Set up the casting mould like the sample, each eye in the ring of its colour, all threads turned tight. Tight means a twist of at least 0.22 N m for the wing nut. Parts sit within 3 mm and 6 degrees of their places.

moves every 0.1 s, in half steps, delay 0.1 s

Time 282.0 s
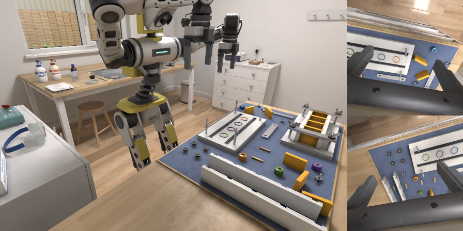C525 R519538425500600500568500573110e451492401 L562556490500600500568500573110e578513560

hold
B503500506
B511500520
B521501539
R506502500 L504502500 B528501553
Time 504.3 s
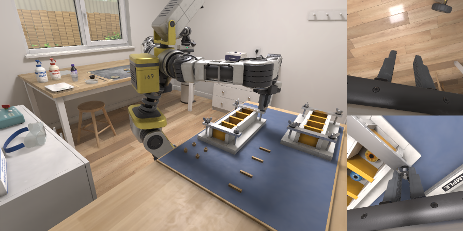C525 R602594461500600500599500512015e563539401 L518570611500600500407500463032e453539627

R500498500500574500500
R500498500500574500500e500490502
R500498500500576500500
R500498500500576500500
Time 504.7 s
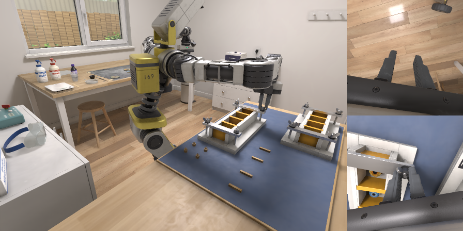C525 R602594461500600500592500461015e562538401 L518570611500600500407500463032e453540628

R500498500500576500500
R500498500500574500500
R500498500500550500500
hold
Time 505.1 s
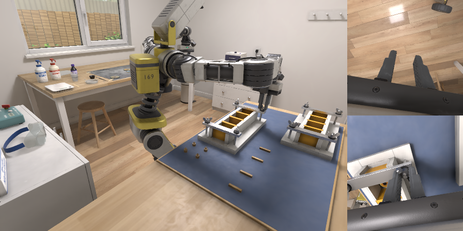C525 R602594461500600500566500425016e563538401 L519570611500600500407500463032e453539628

R500498500500510500500
hold
R500498500500508500516
hold
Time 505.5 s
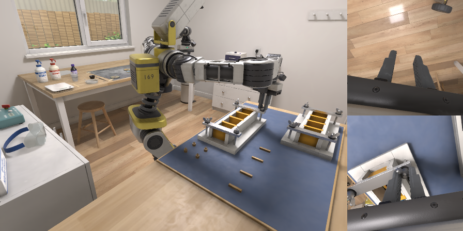C525 R602594461500600500561500420016e563539401 L519570611500600500407500463032e453539628

hold
hold
hold
hold
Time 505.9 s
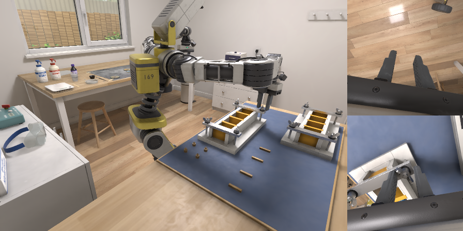C525 R602594461500600500558500419032e562538401 L518570611500600500407500463032e453539628

R500482500500498500500
R498464502500490500500
R492460508500470500500
R484468514500448500504
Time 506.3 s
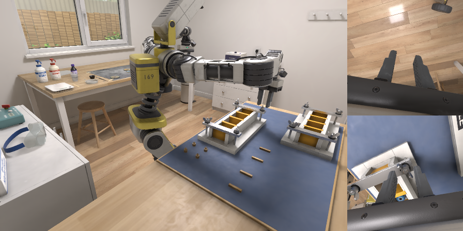C525 R602589461500600500562500422032e562538401 L518570611500600500407500463032e453539628

R480482518500430500500
R478494520500422500500e504492506
R478500522500418502500
R478500522500418500500
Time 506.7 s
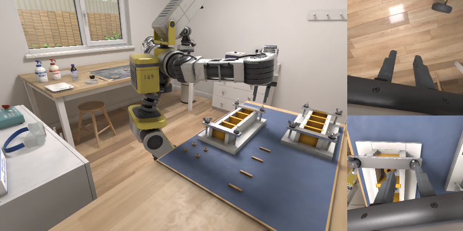C525 R598586465500600500593500463036e563536401 L518570611500600500407500463032e453539627

R478500520500418500500
R478500520500418500500
R478500522500416502500
R478500522500416500500e506494508
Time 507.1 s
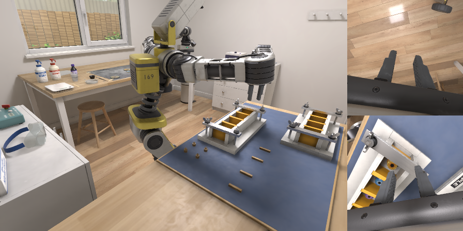C525 R593586469500600500597500522036e564536403 L518570611500600500407500463032e453539627

R476500522500418500500e506492508
R478500520500418500500e506498506
R478500520500418502500e508500508
R478500522500418500500e508496510
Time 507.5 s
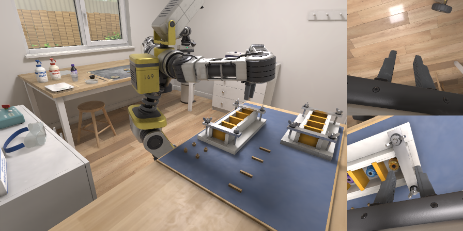C525 R588586473500600500567500574036e566535405 L518570611500600500407500463032e453539628

R476500522500418500500
R478500522500418500500
R478500520500416502500
R478500520500418502500
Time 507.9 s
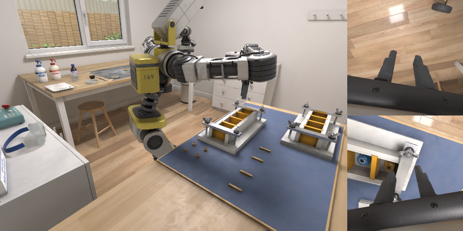C525 R583586478500600500513500599036e567535407 L518570611500600500407500463032e453540628

R480500518500424500500
R482502518500434500500e508494510
R488512512500456500500
R494522506500480500500
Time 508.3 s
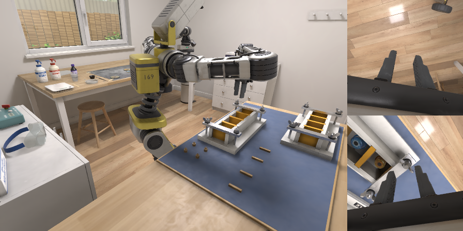C525 R579586482500600500462500592036e570535410 L518570611500600500407500463032e453540628

R498518500500494500500
hold
hold
hold
R502510500
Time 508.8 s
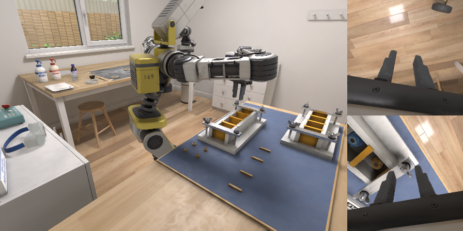C525 R578589482500600500457500590036e570536410 L518570611500600500407500463032e453539627

R502520500
R500524500
R500522500
R500514500
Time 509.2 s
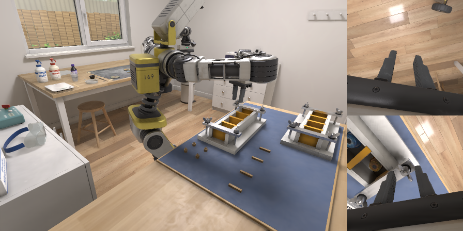C525 R579594482500600500457500590036e570538410 L518570611500600500407500463032e453539628

hold
hold
R500500500500500500464
hold
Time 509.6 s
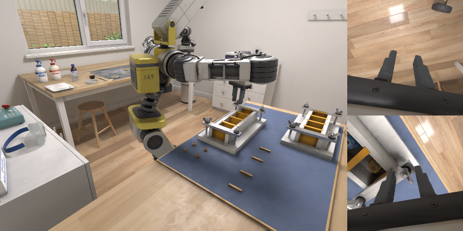C525 R578594482500600500457500590021e570538410 L518570611500600500407500463032e453539628

hold
hold
R500500500500504500500
R500500500500528500500
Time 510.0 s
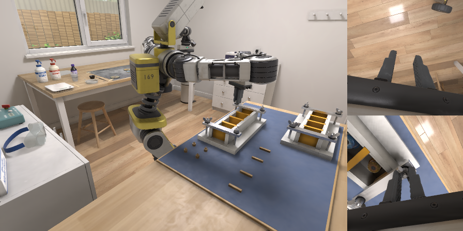C525 R578594482500600500458500591015e570538410 L518570611500600500407500463032e453539628

R500500500500554500500
R500500500500566500500
R500500500500568500500
R500500500500568500500e498490498
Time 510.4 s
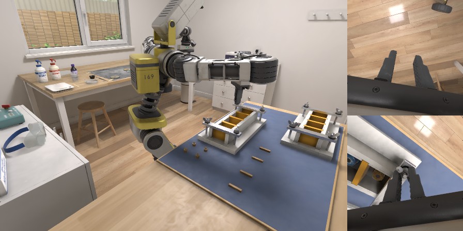C525 R578594482500600500500500600015e570538410 L518570611500600500407500463032e453539628

R500498500500570500500
R500498500500570500500
R500498500500568500500
R500498500500568500500
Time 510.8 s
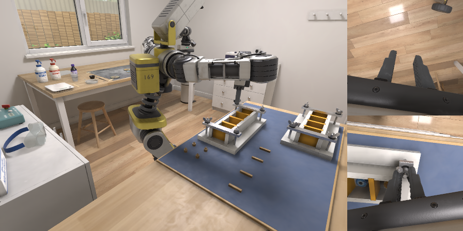C525 R578594482500600500548500587015e570537410 L518570611500600500407500463032e453540627

R500498502500568500500
R500498502500570500500
R500498502500564500500
R500498502500542500500
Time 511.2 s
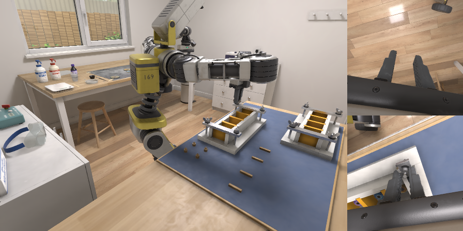C525 R578594482500600500581500559015e570537410 L519570611500600500407500463032e453540628

hold
hold
hold
R500498502500530500500e500492502
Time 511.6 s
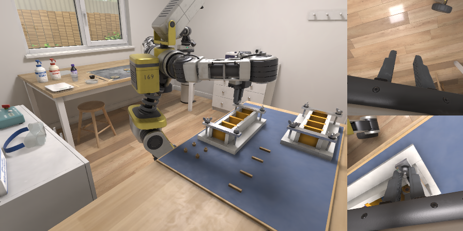C525 R578594482500600500587500549015e570537410 L518570611500600500407500463032e453540628

R500498502500556500500
R500498502500544500500
hold
hold
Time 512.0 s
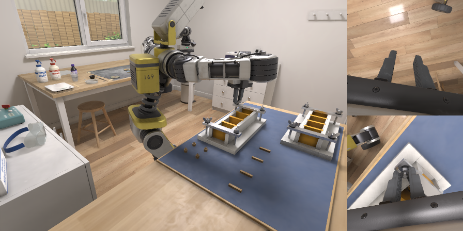C525 R578594482500600500597501525015e570536410 L519570611500600500407500463032e453540628

hold
R502498502500504500517
hold
hold
hold
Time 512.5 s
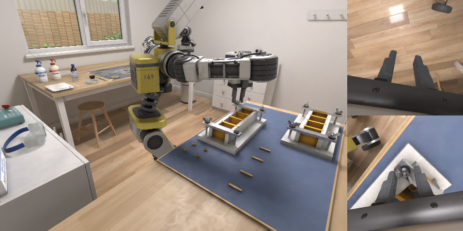C525 R579594482500600500597501524032e570536410 L518570611500600500407500463032e453539628

hold
hold
R500484500
R500462496
R502438482
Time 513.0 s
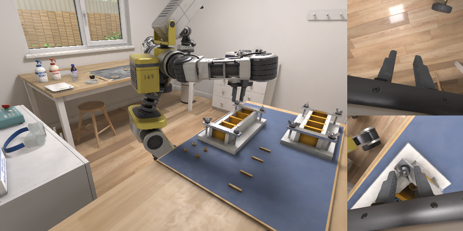C525 R579592482500600500597501523032e570536410 L518570611500600500407500463032e453540628

R507426464
R513424444
R515430428500500500500
R518434422
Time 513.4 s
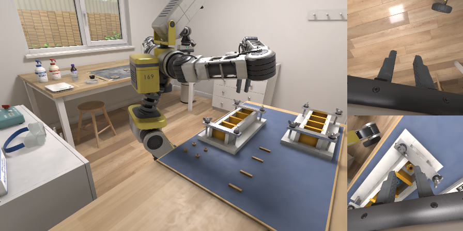C525 R581577473500600500597500523032e565533405 L518570611500600500407500463032e453540627

R518436422
R517438424
R515442428
R511454442
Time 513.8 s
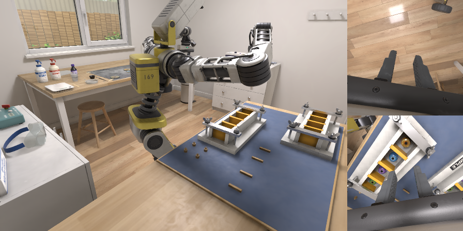C525 R584563457500600500597500523032e557534396 L518570611500600500407500463032e453540628

R509468460
R504486480e490494494
R502496494
hold
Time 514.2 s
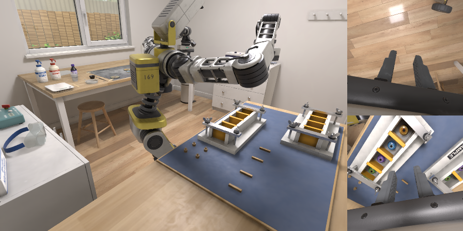C525 R586557449500600500597500523032e553534393 L518570611500600500407500463032e453540628

hold
hold
hold
hold
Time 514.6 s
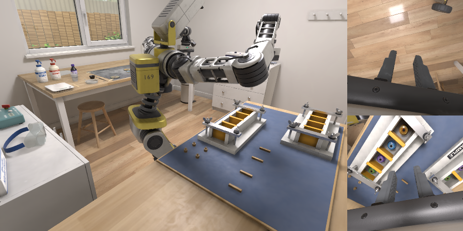C525 R586557449500600500597500523032e554534393 L518570611500600500407500463032e453540628

hold
hold
hold
hold
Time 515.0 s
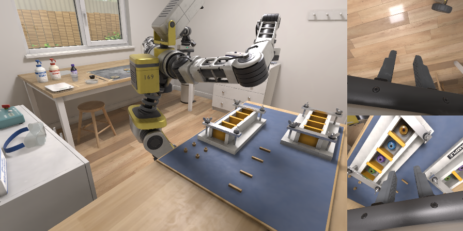C525 R586558449500600500597500523032e554534393 L518570611500600500407500463032e453540628

done
